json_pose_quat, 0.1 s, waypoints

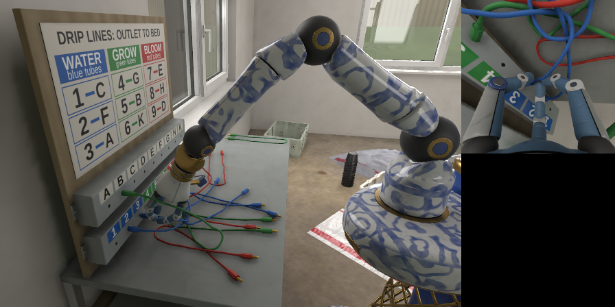R 682 -136 69, 46 -18 -87, 1 98 -20, 11, tips 0 -17 145, 9 11 145, -5 8 143. Base. Camera 608 530 529, -16 -90 -40, -98 18 0
{"arm": {"position": [0.682, -0.136, 0.069], "rotation": [0.237, -0.017, 0.966, -0.098], "gripper": 0.011, "thumb": [0.000, -0.017, 0.145], "index": [0.009, 0.011, 0.145], "middle": [-0.005, 0.008, 0.143]}, "base": [0.000, 0.000, 0.000]}

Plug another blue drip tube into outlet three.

{"arm": {"rotation": [0.236, -0.017, 0.967, -0.098], "gripper": 0.016, "thumb": [0.000, -0.017, 0.146], "index": [0.015, 0.010, 0.146], "middle": [-0.013, 0.009, 0.145]}, "base": [0.000, 0.001, 0.000]}
